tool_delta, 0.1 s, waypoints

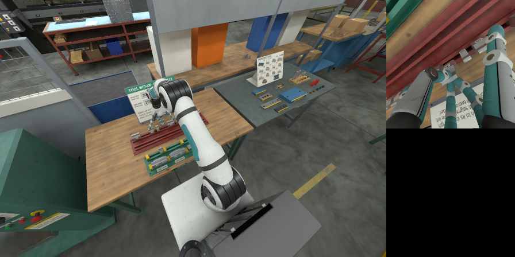R -247 756 667, 1 100 0, -48 0 88, 5, tips 0 -11 145, 100 -32 140, 6 9 146, -5 9 146, -90 -30 145. Camera 877, 0 79 61, 100 0 0

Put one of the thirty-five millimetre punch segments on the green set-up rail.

R500482477500500500512t500529477i500500500m485478480r516477480l501500500
